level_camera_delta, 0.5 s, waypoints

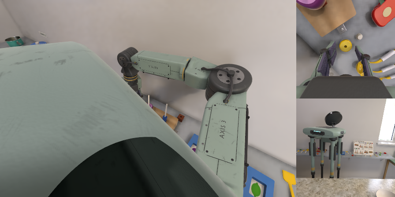R -78 504 492, 0 100 0, -91 0 -41, 56. Base. Camera 551, 0 70 71, 100 0 0

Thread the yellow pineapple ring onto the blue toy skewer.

R500527500500500500500
